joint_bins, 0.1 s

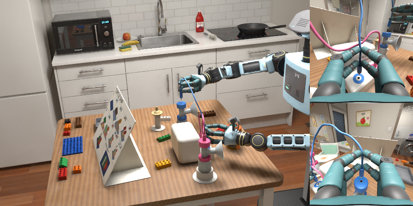R joints 72 34 -66 97 11 -30 148, 672 -13 251, 85 52 1, 52 -85 5, 0, tips 18 -6 132, 19 10 132, -19 11 130, -19 -8 130. L joints 49 70 -63 103 -147 -13 -47, 614 219 125, 78 -63 1, -63 -78 4, 0, tips 19 6 133, 19 -11 133, -19 -13 131, -19 5 131. Torso joints 606. Base. Camera 995 1586 880, -11 -91 -40, -99 14 -6

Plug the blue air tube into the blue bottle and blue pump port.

126 128 129 128 126 128 128 0 128 128 128 128 128 128 128 128 128 128 128 128 126 127 129 127 129 127 126 1 128 128 128 128 128 128 128 128 128 128 128 128 128 128 128 128
